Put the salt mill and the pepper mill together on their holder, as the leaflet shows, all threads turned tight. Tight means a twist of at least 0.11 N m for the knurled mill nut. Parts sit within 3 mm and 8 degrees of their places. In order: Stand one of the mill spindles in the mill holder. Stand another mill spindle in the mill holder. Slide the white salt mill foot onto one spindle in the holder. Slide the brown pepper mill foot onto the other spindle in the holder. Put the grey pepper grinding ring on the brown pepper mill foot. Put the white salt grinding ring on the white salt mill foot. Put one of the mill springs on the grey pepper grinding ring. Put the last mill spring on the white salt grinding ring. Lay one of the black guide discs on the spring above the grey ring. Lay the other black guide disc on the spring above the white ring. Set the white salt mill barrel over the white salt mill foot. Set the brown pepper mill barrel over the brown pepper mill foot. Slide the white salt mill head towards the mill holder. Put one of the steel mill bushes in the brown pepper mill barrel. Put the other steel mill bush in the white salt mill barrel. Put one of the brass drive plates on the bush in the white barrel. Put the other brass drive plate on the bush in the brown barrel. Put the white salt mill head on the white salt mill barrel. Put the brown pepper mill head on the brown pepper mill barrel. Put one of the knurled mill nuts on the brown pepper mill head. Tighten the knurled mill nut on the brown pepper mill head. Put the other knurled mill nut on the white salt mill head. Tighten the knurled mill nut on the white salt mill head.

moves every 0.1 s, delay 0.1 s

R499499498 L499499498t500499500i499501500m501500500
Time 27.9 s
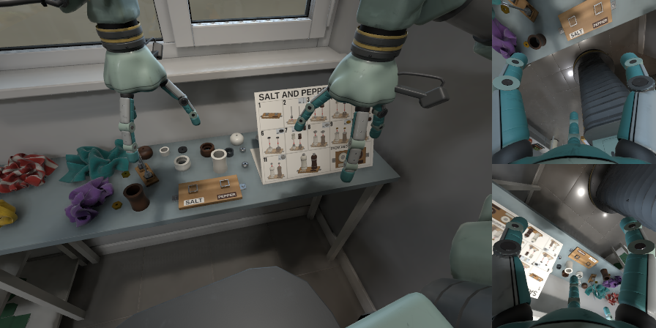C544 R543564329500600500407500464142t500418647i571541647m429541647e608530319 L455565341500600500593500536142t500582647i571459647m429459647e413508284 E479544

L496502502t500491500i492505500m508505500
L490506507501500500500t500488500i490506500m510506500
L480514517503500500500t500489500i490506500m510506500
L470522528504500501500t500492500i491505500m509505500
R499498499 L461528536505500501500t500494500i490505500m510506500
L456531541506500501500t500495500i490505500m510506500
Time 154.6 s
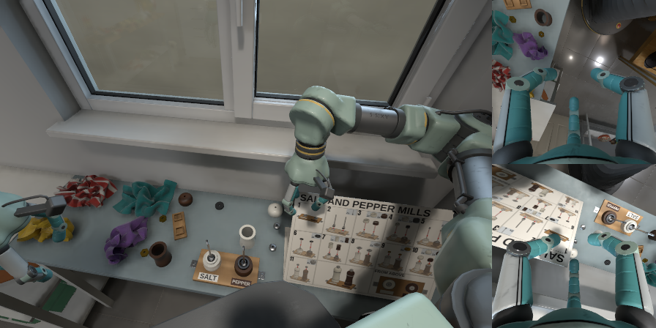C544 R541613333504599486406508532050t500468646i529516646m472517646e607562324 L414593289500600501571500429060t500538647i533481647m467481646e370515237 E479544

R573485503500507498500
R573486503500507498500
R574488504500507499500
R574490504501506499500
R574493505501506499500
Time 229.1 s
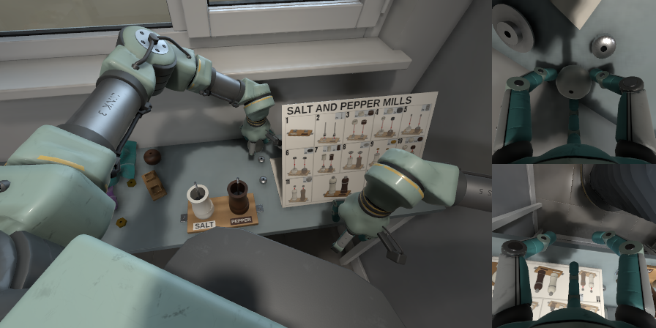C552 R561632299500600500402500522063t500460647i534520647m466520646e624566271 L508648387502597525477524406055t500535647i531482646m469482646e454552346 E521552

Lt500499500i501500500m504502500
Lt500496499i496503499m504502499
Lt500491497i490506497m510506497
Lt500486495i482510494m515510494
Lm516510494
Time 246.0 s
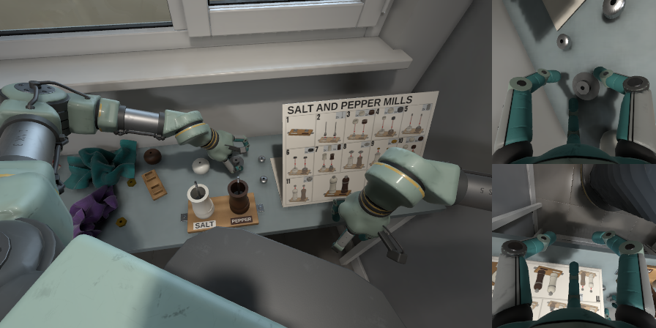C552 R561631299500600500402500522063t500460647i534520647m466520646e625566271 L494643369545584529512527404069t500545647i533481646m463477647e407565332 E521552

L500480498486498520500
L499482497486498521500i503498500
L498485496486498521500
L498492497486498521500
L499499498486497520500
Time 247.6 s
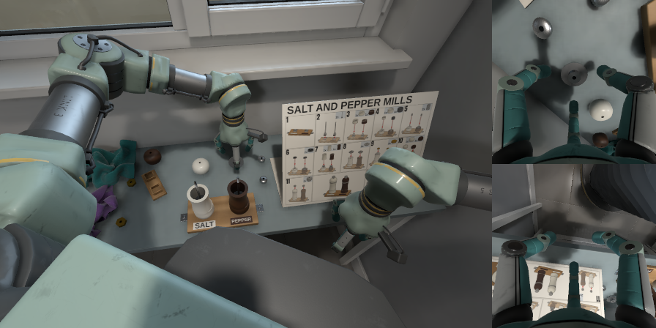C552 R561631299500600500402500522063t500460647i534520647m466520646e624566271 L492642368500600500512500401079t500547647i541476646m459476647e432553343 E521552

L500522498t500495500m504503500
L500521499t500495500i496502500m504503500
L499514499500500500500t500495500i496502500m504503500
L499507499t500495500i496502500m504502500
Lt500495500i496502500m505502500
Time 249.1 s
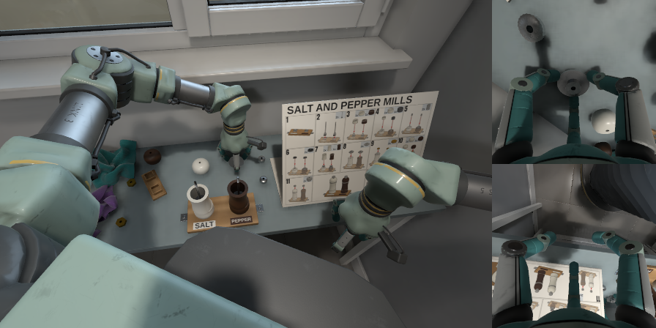C552 R561631299500600500402500522063t500460647i534520647m466520646e624566271 L492650368500600500511500401046t500530646i528484646m474484646e434558344 E521552

hold
hold
L500489498
L500477497
L500458492
L500444485
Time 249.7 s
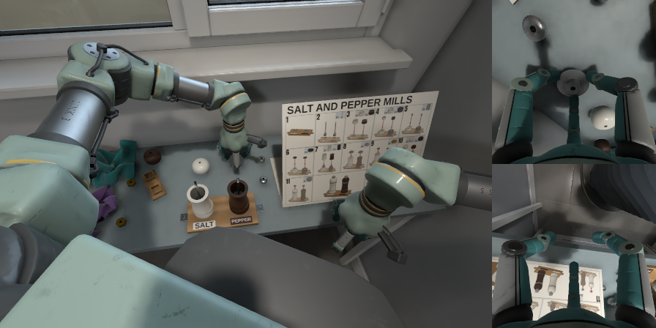C552 R561631299500600500402500522063t500460647i534520647m466520646e624566271 L492644367500600500511500401046t500529646i528484646m473485646e433554343 E521552

L500437474
L500437463500499500500
L500441454
L501444448
L501447445
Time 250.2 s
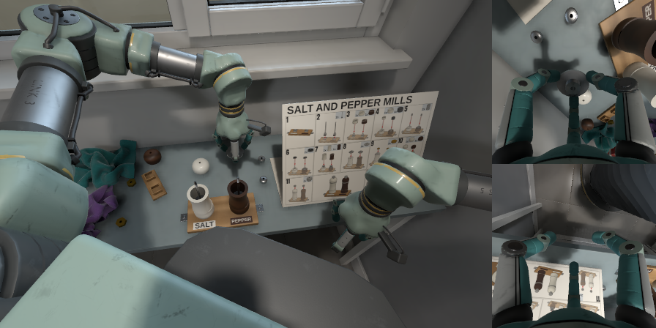C552 R561631299500600500402500522063t500460647i534520647m466520646e624566271 L492620354500600500512500401046t500529646i528484646m473485646e426539341 E521552

L501448444e495466492
L500451445e497468492
L500457448
L500476461
L500495475
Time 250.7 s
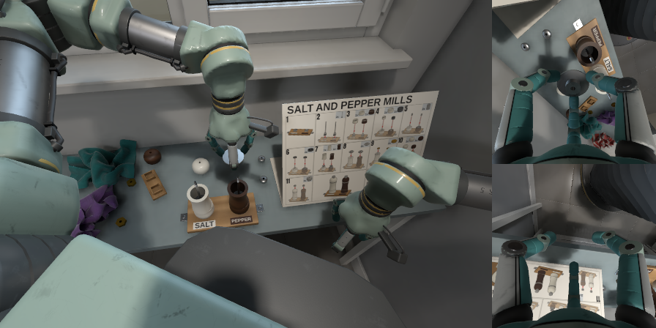C552 R561631299500600500402500522063t500460647i534520647m466520646e624566271 L493602333500600501512501401046t500529646i528484646m473485646e424527338 E521552

L500505488
hold
hold
hold
hold
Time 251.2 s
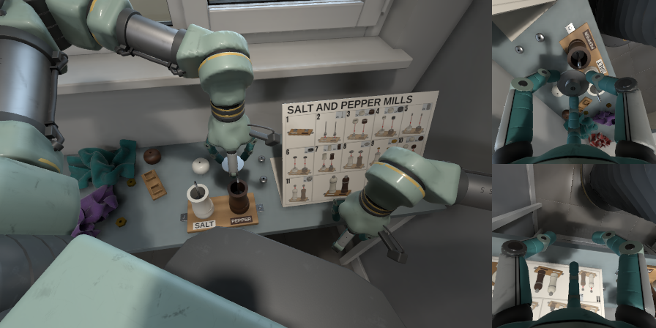C552 R561631299500600500402500522063t500460647i534520647m466520646e624566271 L493604330500600500512500401046t500529646i528484646m473485646e425528338 E521552

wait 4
Li488508496
hold
hold
L504501493
L508503487
L509509485
L508513487
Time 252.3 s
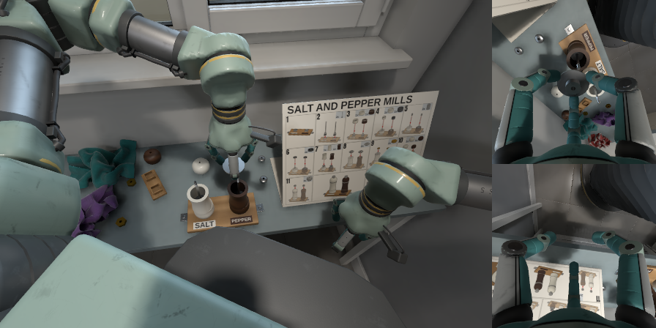C552 R561631299500600500402500522063t500460647i534520647m466520646e624566271 L494605328500600500512500401046t500529646i528484646m473485646e428529339 E521552

L505513491
L502510495
L500506497
hold
hold
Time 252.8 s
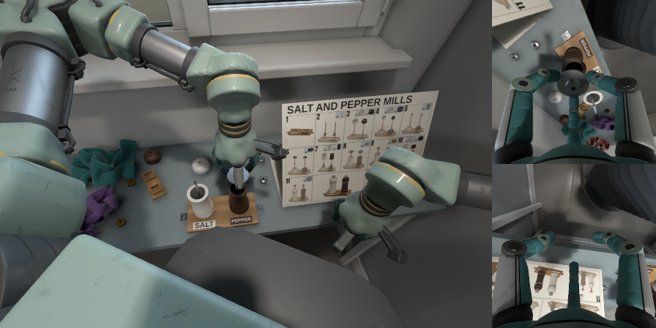C552 R561631299500600500402500522063t500460647i534520647m466520646e624566271 L496609326500600500512500401046t500529646i528484646m473485646e430532341 E521552

L500499499
hold
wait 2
L499507499
L498516499
L498526499
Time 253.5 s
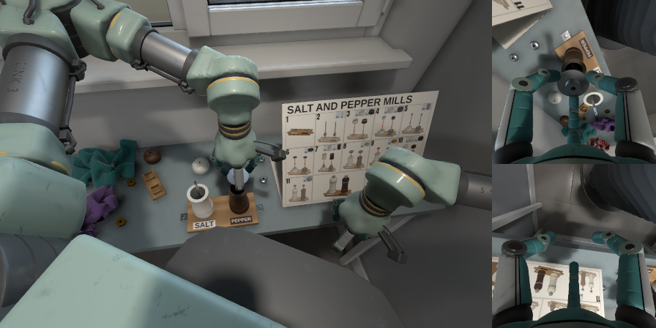C552 R561631299500600500402500522063t500460647i534520647m466520646e624566271 L495613326500600500512500401046t500529646i528484646m473485646e430533341 E521552

L498529499
L499526499
L499519499
hold
L500504499
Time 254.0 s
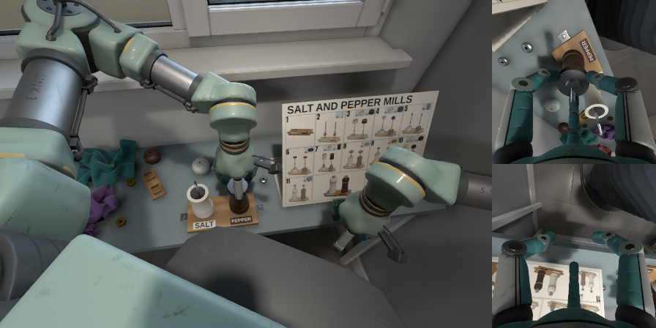C552 R561631299500600500402500522063t500460647i534520647m466520646e624566271 L495621326500600500512500401046t500529646i528484646m473485646e431540342 E521552

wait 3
Lt500493498i491506497m509506497
L499498499t500497499i497502499m503502499
L499497499t500501500i501500500m499500500
L499495499t500502500i502499500m498499500
L500491498t500503500i503498500m497498500
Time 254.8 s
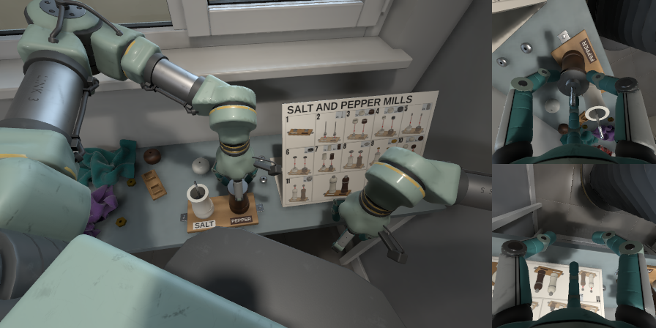C552 R561631299500600500402500522063t500460647i534520647m466520646e624566271 L495621326500600500512500401048t500531647i529484646m472484647e431540342 E521552

L500484499t500504500i504498500m497498500
L500470500t500510500i508495500m492495500
L501456503501501498500t500509500i506497500
L505449513502502495500
L510453525504503491500
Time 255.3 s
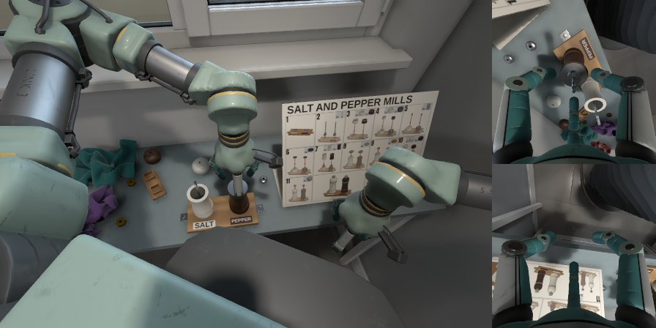C552 R561631299500600500402500522063t500460647i534520647m466520646e624566271 L495612327501600500511500401066t500541647i536480646m465480647e428532340 E521552

L515474538506505487500i501499500
L518499546508506483500
L519520550509506482500
L518532551509506482500
L518536551509505482500
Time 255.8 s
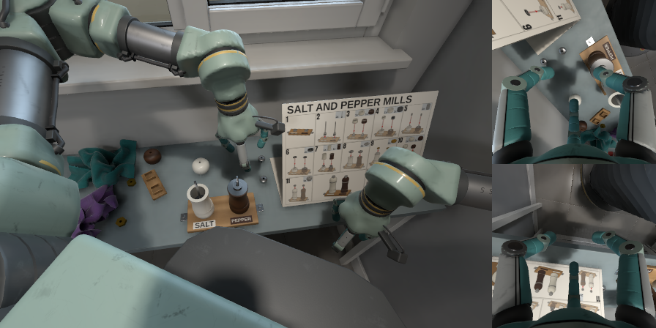C552 R561631299500600500402500522063t500460647i534520647m466520646e624566271 L502607343521597508505507400069t500542647i537479646m464479647e421537339 E521552

L518538550510505483500
L519539549510505483500
L519540549511505483500
L519541549511505483500
L519541549511505483500
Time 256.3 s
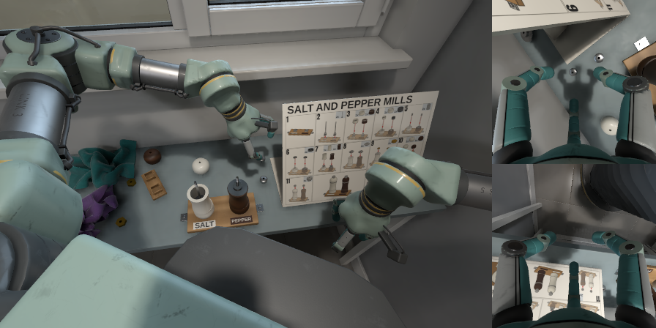C552 R561631299500600500402500522063t500460647i534520647m466520646e624566271 L511624366546587519501521402069t500542647i537479646m464479647e418554339 E521552

L519540549511505483500e511542500
L522539548511505483500e518541501
L532532542510503486500
L544525534508502489500
L556514524505501493500
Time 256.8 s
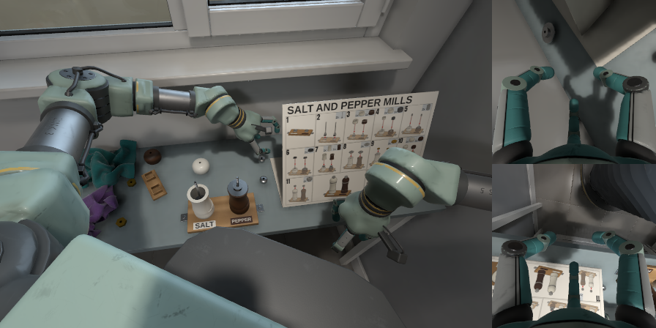C552 R561631299500600500402500522063t500460647i534520647m466520646e625566271 L520638384562574526500533405069t500542647i537479646m464479647e426569340 E521552

L564506516
L568501511
L568499508
L565498507
L560498506
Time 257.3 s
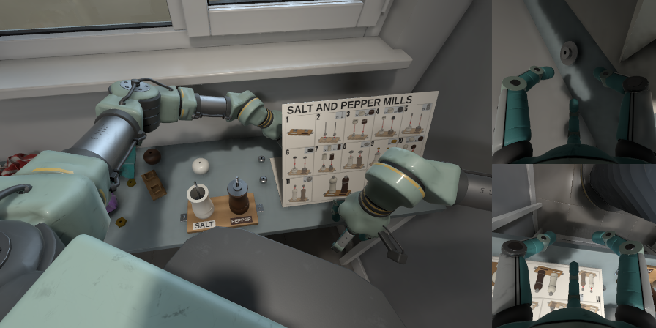C552 R561631299500600500402500522063t500460647i534520647m466520646e624566271 L545641391566570527501535406069t500542647i537479646m464479647e451574343 E521552

L548498505
L535498503
L519497501
hold
L502498498
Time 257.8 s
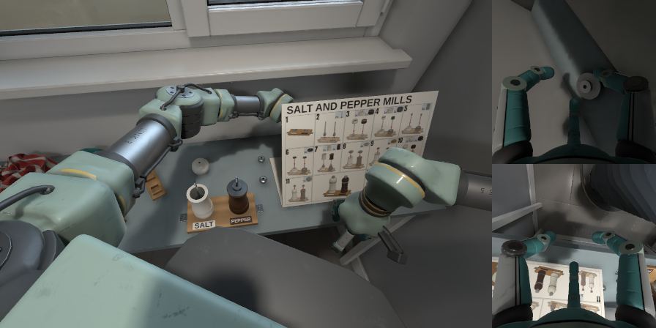C552 R561631299500600500402500522063t500460647i534520647m466520646e624566271 L562640393566570527501535406069t500542647i537479646m464479647e466576341 E521552

L500498498
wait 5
L498498498
hold
L498498497
hold
